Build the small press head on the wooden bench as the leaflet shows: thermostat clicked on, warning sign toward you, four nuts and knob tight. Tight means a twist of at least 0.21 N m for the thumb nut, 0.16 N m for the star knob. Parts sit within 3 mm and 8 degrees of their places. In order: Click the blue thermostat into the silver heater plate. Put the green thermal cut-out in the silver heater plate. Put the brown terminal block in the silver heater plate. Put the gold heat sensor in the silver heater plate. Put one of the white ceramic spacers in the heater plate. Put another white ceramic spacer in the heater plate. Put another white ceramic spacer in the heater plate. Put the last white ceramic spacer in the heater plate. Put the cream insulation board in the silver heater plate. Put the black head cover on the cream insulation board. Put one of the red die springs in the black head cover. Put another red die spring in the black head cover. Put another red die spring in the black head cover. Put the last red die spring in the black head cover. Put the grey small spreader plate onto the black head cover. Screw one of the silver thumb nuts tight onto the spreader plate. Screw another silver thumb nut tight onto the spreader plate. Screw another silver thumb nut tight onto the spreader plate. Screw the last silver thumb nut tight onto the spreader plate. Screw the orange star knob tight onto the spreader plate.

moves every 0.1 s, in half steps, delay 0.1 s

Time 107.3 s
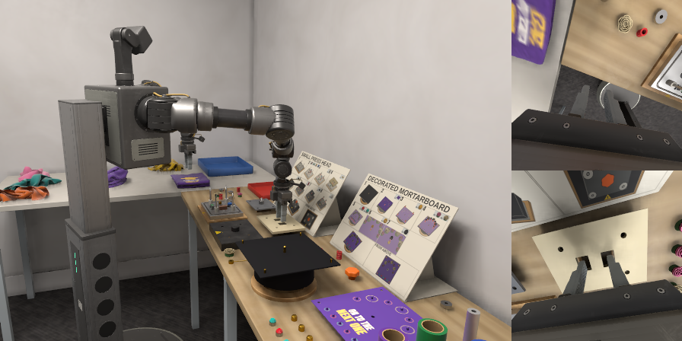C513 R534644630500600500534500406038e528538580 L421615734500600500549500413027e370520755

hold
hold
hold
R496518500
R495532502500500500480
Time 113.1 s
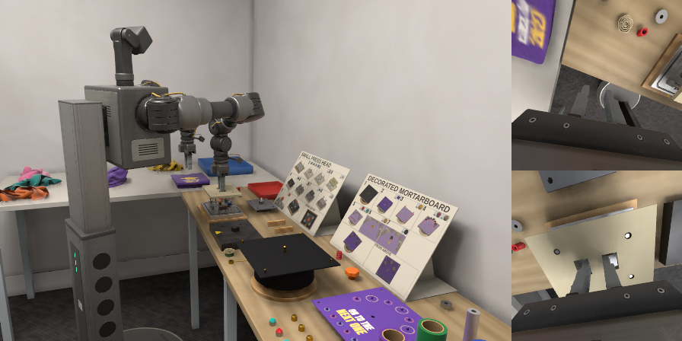C513 R468628674500600500534500406023e501530632 L421615734500600500549500413027e370520755

R500506500
hold
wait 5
R498500499
R496502498
hold
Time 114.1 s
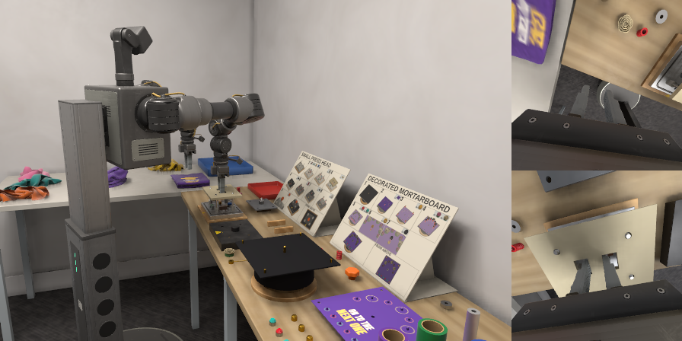C513 R468629674500600500534500406023e501531632 L421615734500600500549500413027e370520755

R503502499
R502502501
R499504502
R497504501
R499504497
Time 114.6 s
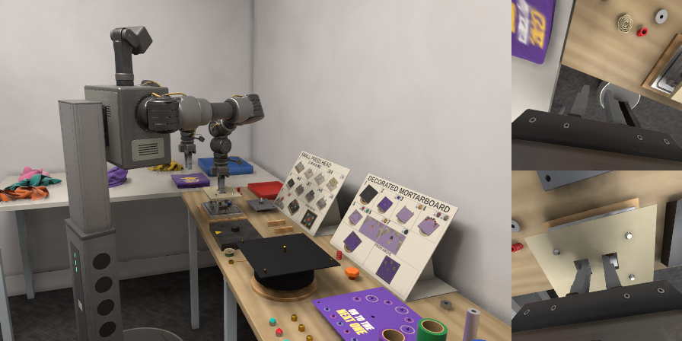C513 R468630675500600500534500406023e501532632 L421615734500600500549500413027e370520755

hold
R502502501
hold
R498502499
R496504498
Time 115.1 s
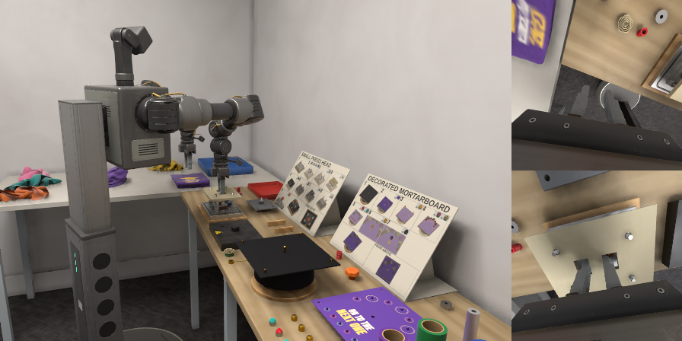C513 R468631675500600500534500406023e501532632 L421615734500600500549500413027e370520755

R499508497
R500510500
hold
hold
R500498500
